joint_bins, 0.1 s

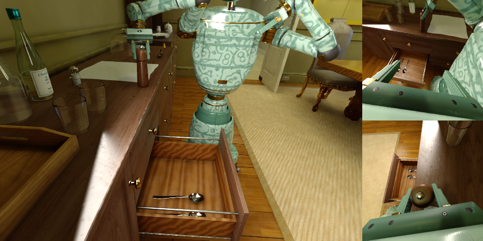R joints 129 -16 101 124 62 112 -159, 442 -426 661, 54 17 -83, 29 -96 -1, 47. L joints 79 44 -26 141 -105 99 -25, 331 83 778, 15 -77 -62, -99 -7 -15, 110. Torso joints 262. Camera 1293 -225 833, -87 -1 -49, -4 100 4

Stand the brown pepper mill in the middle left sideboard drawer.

132 126 125 126 124 129 131 85 128 128 128 128 128 128 128 255 128
